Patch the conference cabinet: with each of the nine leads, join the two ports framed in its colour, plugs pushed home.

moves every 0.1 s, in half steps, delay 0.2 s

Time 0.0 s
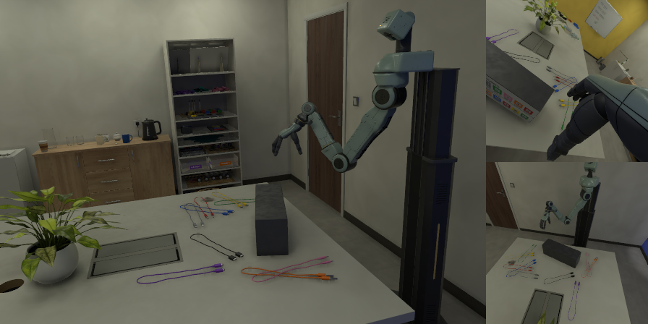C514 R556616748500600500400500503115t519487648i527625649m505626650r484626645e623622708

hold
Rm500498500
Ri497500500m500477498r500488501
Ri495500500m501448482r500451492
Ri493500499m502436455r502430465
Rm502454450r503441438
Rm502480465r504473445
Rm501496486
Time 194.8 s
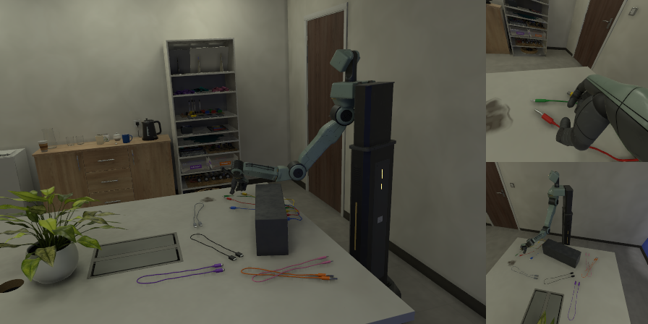C514 R478689797469593517549500587015t522533629i523580630m508553589r487548579e569650763

hold
hold
hold
R493506504
R485510506
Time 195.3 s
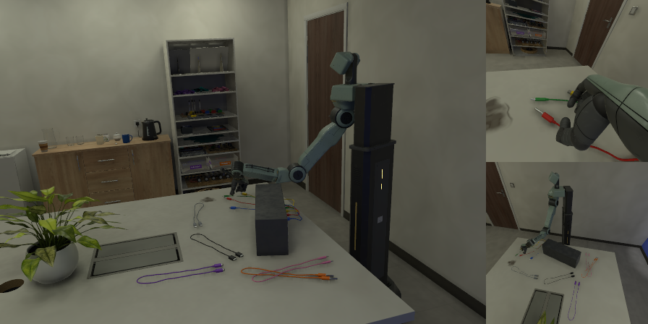C514 R478690797469593517549500587015t522533629i523580630m508553589r487548579e569651763

R472516512
R463526515
R469534514
R480538510
R491532505
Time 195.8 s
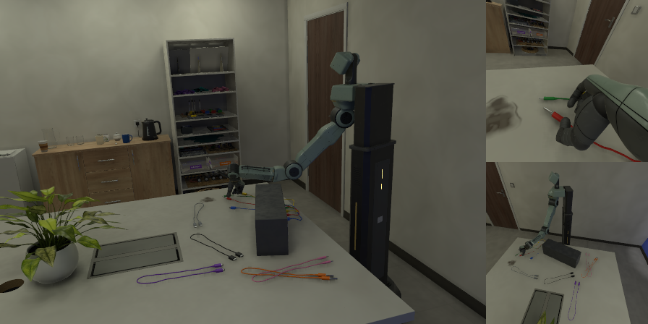C514 R470697800469594517549500587015t522533629i523580630m508553589r487548579e563645765

R498522501
R500512500
hold
hold
hold
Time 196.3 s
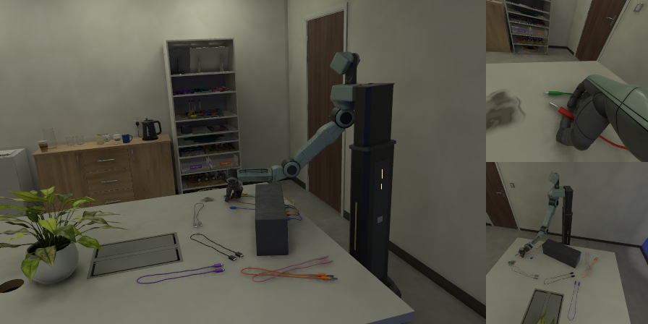C514 R469701801469593517549500587015t522533629i523580630m508553589r487548579e561643765

hold
R500502500
hold
R500502500
Rt500503500i500497500
Rt500505500i500495500
Rt500504500
Ri501495500
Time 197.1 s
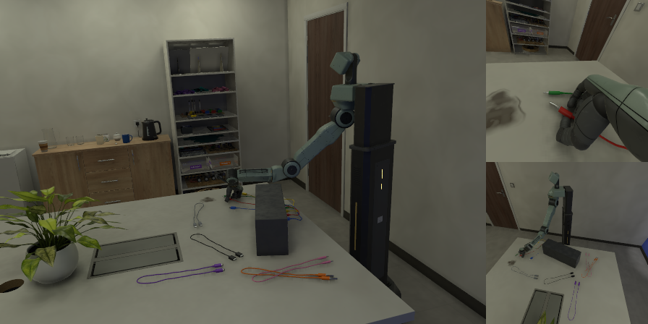C514 R469701801469593517549500587010t523536628i523577630m508553589r487548579e561643765

R500502500t500501500i501495500
Rt500501500
Rt499502500i500495500
Rt499503500i500495500
Ri500495500
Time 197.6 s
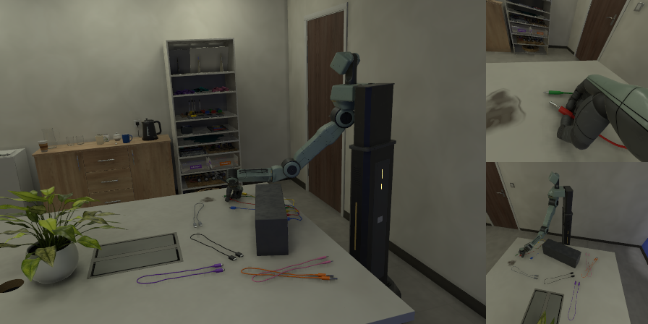C514 R469701801469593517549500587005t523538628i524571630m508553589r487548579e561643765

Rt500499500i500499499
Rt501502499i501498498m500500498r500500498
Rt501505498i501495497m500500496r500500496
Rt501506498
Rm500500496r500500496
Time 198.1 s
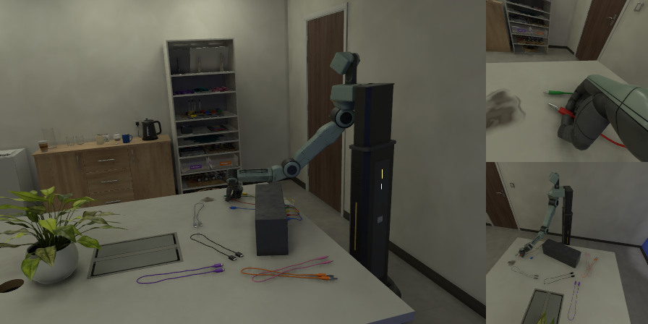C514 R469702801469593517549500587002t523539628i525568630m508553587r487548577e561643765

Rt500503499i500497499m500500496r500500497
Rt500502500i500498500m500500496r500500497
Rm500500496r500501497
R500498500t500504499i501496498m500500496r500501497
R500492500t500507498i501494497
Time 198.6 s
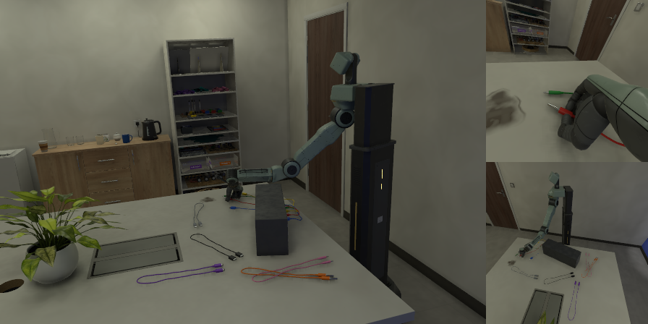C514 R469701801469593517549500587002t523540628i524568631m508553581r487549572e561643765

R500486500t501505498i501495497m500501497r500501498
R500484500t501506498i501494497r500501498
R501484502m500501498
R501484502r500501498
R500490500
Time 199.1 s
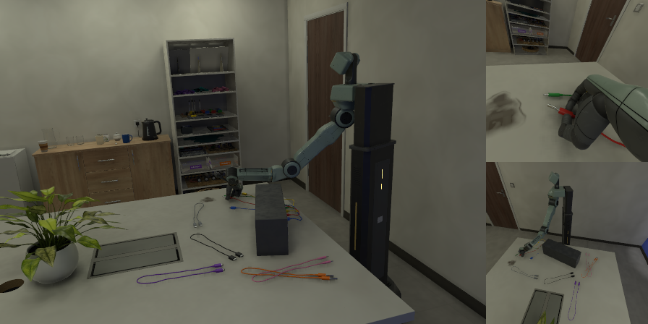C514 R469698801469593517549500587001t522541628i525568630m508554576r487550568e562643765

R500496500
hold
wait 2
R500498500
R500492500e500494500
R500484500e500484500
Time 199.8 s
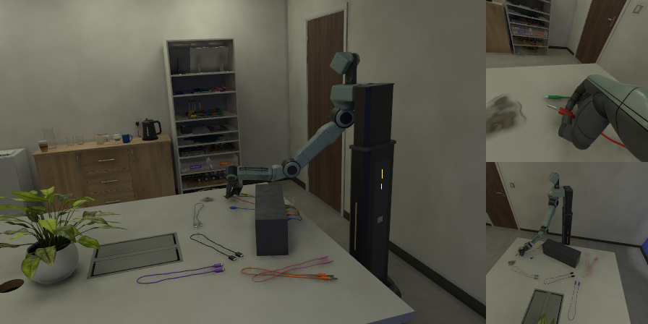C514 R469696801469593517549500587001t522541628i525568630m508554576r487551567e562643765

R502476499e500474500
R502468499e500468500
R500462500e500462500
R500456500e500460500
R500448500e500460500
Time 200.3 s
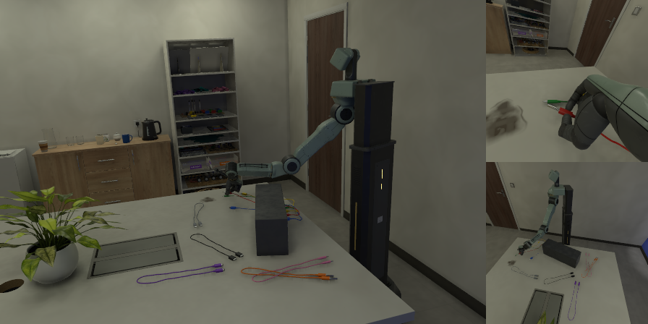C514 R469689801469593517549500587001t522541628i525568630m508554576r487551567e562636765

R500454500e500460500
R500458500e500460500
R500460500e500460500
R500460500e500460500
R500462500e500460500
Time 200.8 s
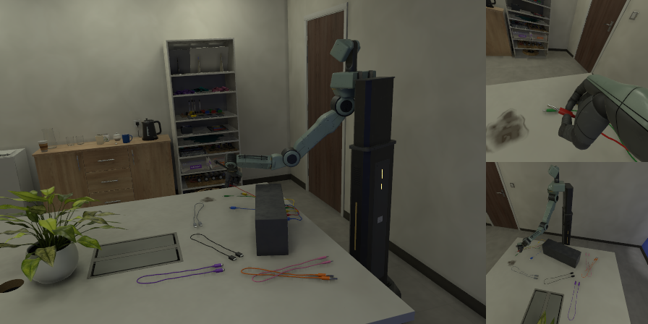C514 R469675801469593517549500587001t522541628i525568630m508554576r487551567e562625765

R500462500e500462500
R500462500e500462500
R501462502e500462500
R501464502e500462500
R502464499e500462500
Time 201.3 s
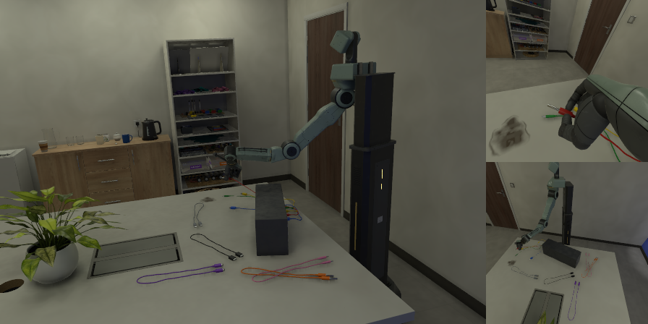C514 R469665801469593517549500587001t522541628i525568630m508554576r487551567e562614765

R502460499e500460500
R500458500e500458500
R500458500t502506498i501494498r500501500e500458500
R500460500e500458500
R500458500e500458500
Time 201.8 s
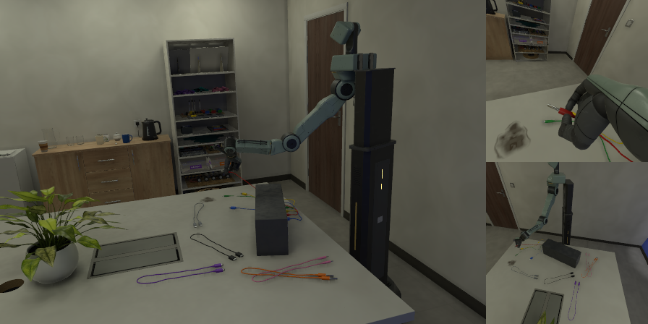C514 R469654801469593517549500587001t522541628i525568630m508554576r487551567e562603765

R500458500e500460500
R500460500e500460500
R500460500e500460500
R500460500e500460500
R500462500e500460500
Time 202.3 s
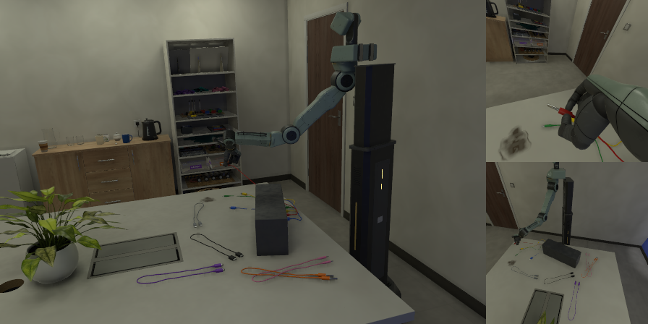C514 R469642801469593517549500587001t522541628i524568631m508554576r487552567e562592765

R500460500e500460500
R500460500e500460500
R501460502e500460500
R501460502e500460500
R500460500e500460500
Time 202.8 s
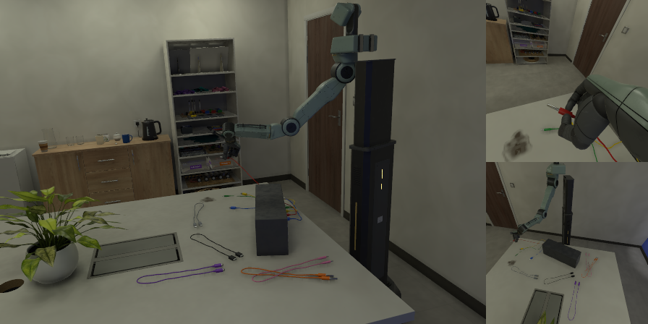C514 R469632801469593517549500587001t522541628i524568631m508554576r487552567e562580765

R502462499e500460500
R502468499e500458500
R500476500e500464500
R500484500e500480500
Re500492500
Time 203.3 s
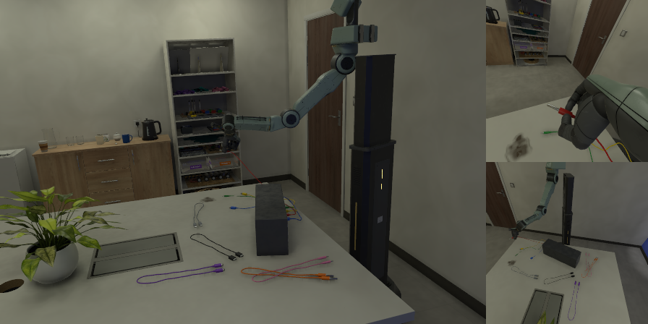C514 R469622801469593517549500587001t522541628i524568631m508554576r487552567e562569765

hold
hold
hold
R512500497
R526502490500498500500
R549510481500496500500
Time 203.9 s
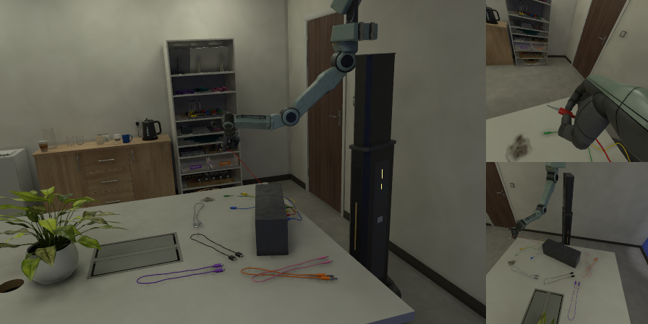C514 R470622801469593517549500587001t522541628i524568631m508554576r487552567e563569765

R566516476500496500500
R583526471500494500500t502507498i501493496
R590530467500492500500t503508497i502492495
R594534466500492500500t503510496i502490494
R594538466500492500500t502511495i502489494
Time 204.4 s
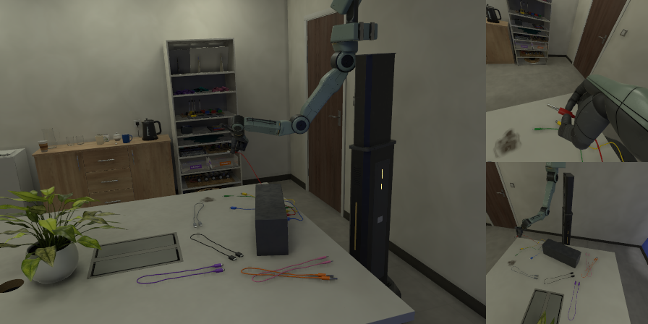C514 R489628793468593515544501590001t523541628i524568631m508554576r487552567e583586763

R592540466501490498500t502512494i502488493
R590540467501488498500
R588544467500488500500
R588546467500490500500t502512495
R588546467499490498500t502510496i502489494
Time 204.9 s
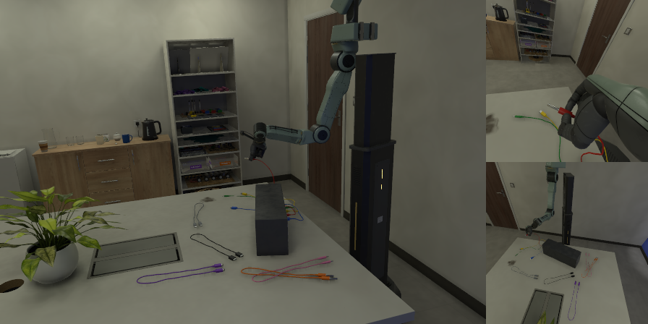C514 R512637785466593513536500593000t523542628i525567631m508554576r487552567e611598763

R586546468499488498500t502511495i502488493
R586548468498488501500t502512495
R586552468498490501500t502511496i502489494
R585552469499490498500t502509496i502490494m500500499
R582552467499488498500t502511496i502489494
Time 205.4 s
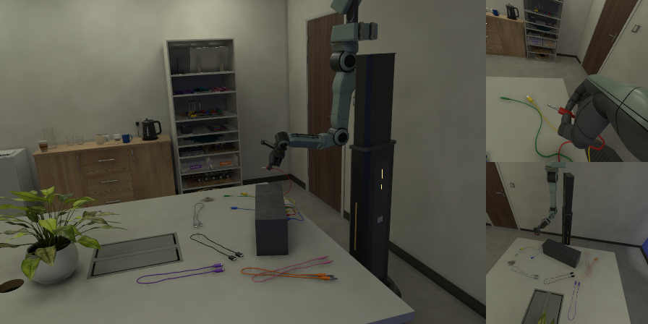C514 R539652774465593509525500597000t523542628i524567631m508554576r487552567e637601768

R580550462500488500500t502512495i503488493
R578548454498490501500
R571542443498490499500
R561534432499490498500i500487492
R546522417499492498500
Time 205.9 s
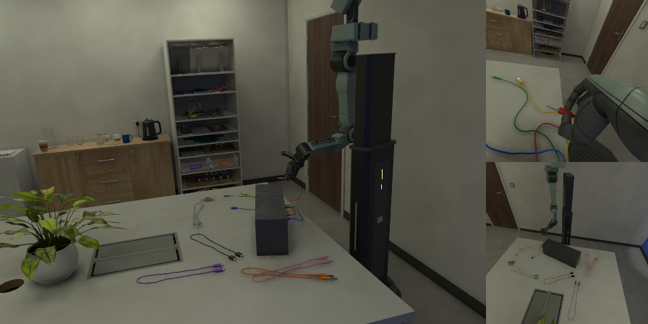C514 R559664764464593506516500599000t523542628i528567631m508554575r487552567e650600778

R532510405497492497500
R518500399497492497500
R506496400497492497500
R492500417
R480508439499496498500
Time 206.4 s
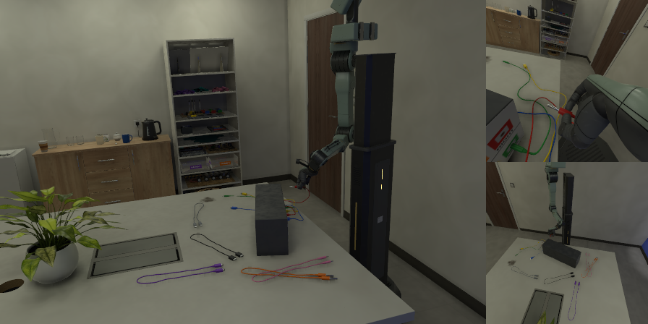C514 R570668737463593503507499600000t523542628i525567631m508554575r487552567e641601774

R475518464t503510495i502489494
R476522482t503509496i502490495
R484518494498500499500i502490494
R491510498t502511495i502488493
Ri502489493
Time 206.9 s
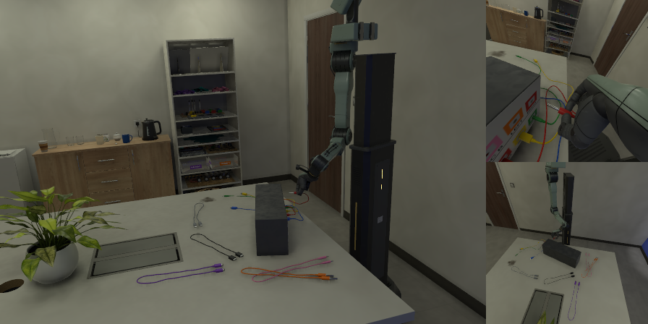C514 R564672728464593502505500600000t524542628i525567631m508554575r487552567e634601765

Rt501506498i501493496
Rt501504499i501494497
hold
Rt501505498
hold
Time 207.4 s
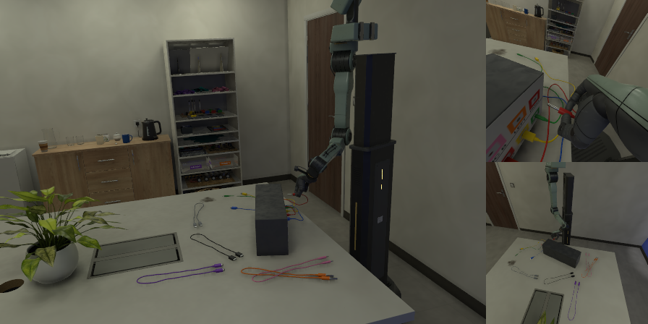C514 R564673728464593502505500600001t524541629i524567631m508554575r487552567e634601765

hold
R492500502500496500500
R483498505499492498500
R476498505499492498500
R474498504500494500500
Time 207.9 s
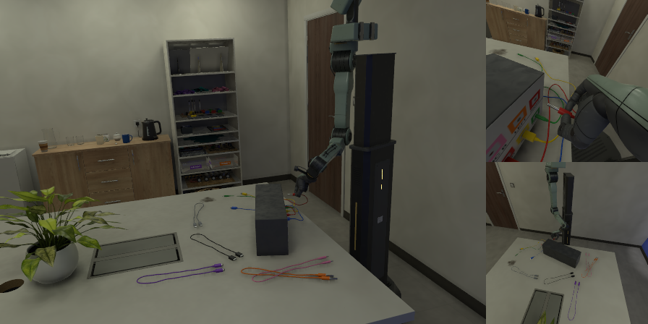C514 R562673729465594501502500600001t524541629i525567631m508554575r487552567e635601765

R480498502500496500500
R488500501
R496500499
hold
hold
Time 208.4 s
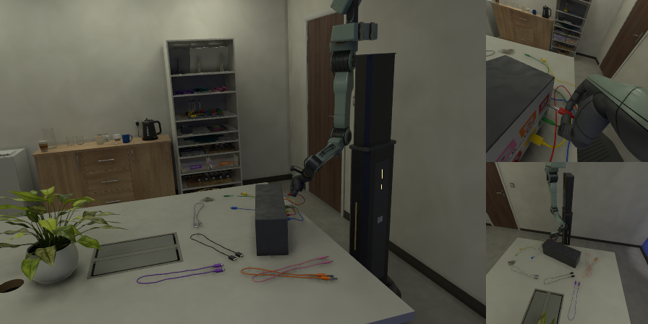C514 R558673729466594499499500600001t524541629i525567631m508554575r487552567e634601764

hold
R498498501499502498500
R496498501499504496500
R496498499499504496500
R496500499499504498500
R494500500
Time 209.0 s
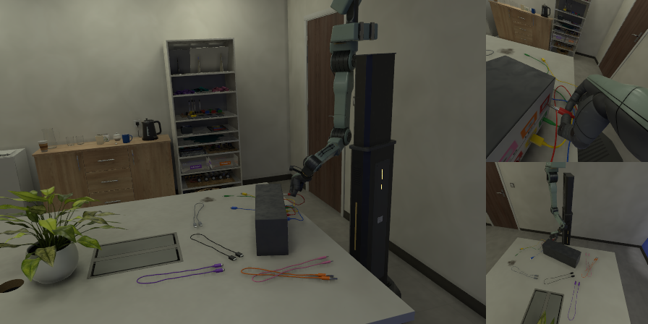C514 R557672729467594500501501600001t524541629i525567631m508554575r487552567e633601763

R494500502
R494500502
R494500500
R492500500
R492500500
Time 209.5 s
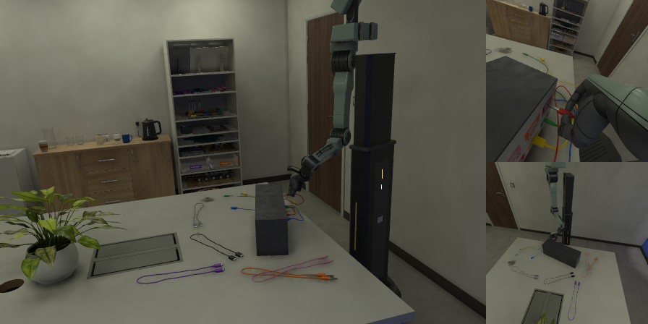C514 R555672729468595500502501600001t523541629i525567631m508554575r487552567e632601762

hold
hold
hold
R496498501t501509496i502491495m500500501r500500501
R492500500t502513494i503488493
R489500499500502500500t502513493
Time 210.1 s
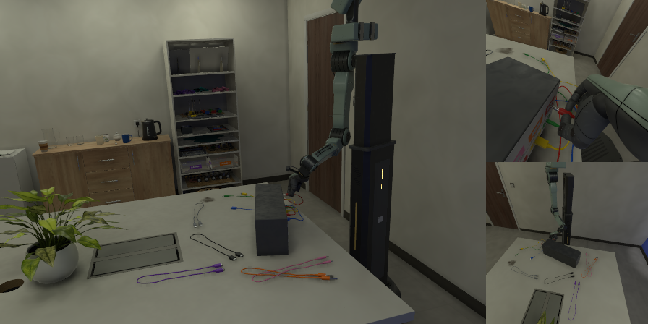C514 R554672729467595500502501600001t523541629i525567631m508554575r487552567e631601762

R489500499t502516492i502485491
R485498498498502501500t503518491i501482488r500500499
R483498499498504501500t504521489i502479486
R483500499t506523487i505477484
R485502500t506526484i506475482
